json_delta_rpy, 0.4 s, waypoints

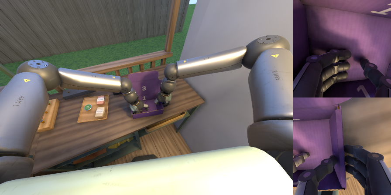R 500 -162 65, 15 1 -99, 7 -100 0, 12, tips 0 -18 146, 23 11 146, 0 12 146, -23 11 146. L 488 -12 8, 9 -22 -97, 8 -97 22, 22, tips 0 47 146, 23 7 135, 0 7 134, -23 6 135. Base. Head -7 53. Camera 126 -9 657, 60 -8 -80, -12 -99 0

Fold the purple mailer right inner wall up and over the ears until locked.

{"right": {"position": {"x": 0.6, "y": 2.1, "z": -11.2}, "rotation": {"roll": 0.0, "pitch": 0.0, "yaw": -0.1}, "grip": 0.11, "thumb": {"thumb_x": 0.0, "thumb_y": -0.9, "thumb_z": 0.0}, "index": {"index_x": 0.0, "index_y": 1.3, "index_z": 0.0}, "middle": {"middle_x": 0.0, "middle_y": 0.5, "middle_z": -0.4}, "ring": {"ring_x": 0.0, "ring_y": 0.7, "ring_z": -0.1}}, "left": {"position": {"x": -0.8, "y": 1.7, "z": -11.4}, "rotation": {"roll": 2.7, "pitch": 0.3, "yaw": 0.2}, "grip": 0.16, "thumb": {"thumb_x": 0.0, "thumb_y": -2.7, "thumb_z": 1.3}, "index": {"index_x": 0.0, "index_y": 0.2, "index_z": -0.3}, "middle": {"middle_x": 0.0, "middle_y": -0.3, "middle_z": 0.2}, "ring": {"ring_x": 0.0, "ring_y": -2.4, "ring_z": 1.7}}, "head": {"pan": -0.1, "tilt": 0.1}}
